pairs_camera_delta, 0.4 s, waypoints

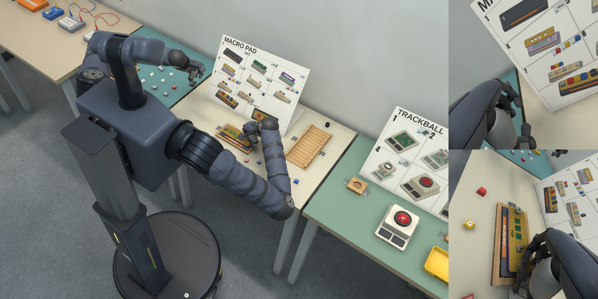R 106 -31 1575, 1 62 78, -42 -71 57, 5, tips 17 32 106, 18 61 107, 6 44 74, -10 40 66, -21 39 59. L -119 -301 1673, 1 62 79, -47 70 -54, 17, tips 17 -24 106, 17 -70 108, 6 -43 74, -10 -40 66, -21 -39 59. Base. Camera 1236, -1 -62 -78

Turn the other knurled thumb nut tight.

R: position x=+0 y=+2 z=-1 rotation rx=+0.3 ry=+31.4 rz=+39.2 grip=-5 thumb thumb_x=+2 thumb_y=+15 thumb_z=-8 index index_x=+2 index_y=-13 index_z=-8 middle middle_x=+0 middle_y=+0 middle_z=-5 ring ring_x=+0 ring_y=+0 ring_z=-5 little little_x=+1 little_y=+1 little_z=-5 | L: position x=-1 y=+0 z=+0 thumb thumb_x=+0 thumb_y=+0 thumb_z=+0 index index_x=+0 index_y=-1 index_z=+0 middle middle_x=+0 middle_y=+0 middle_z=+0 ring ring_x=+0 ring_y=+0 ring_z=+0 little little_x=+0 little_y=+0 little_z=+0 | base forward=+0 left=+0 turn_left=+0.0
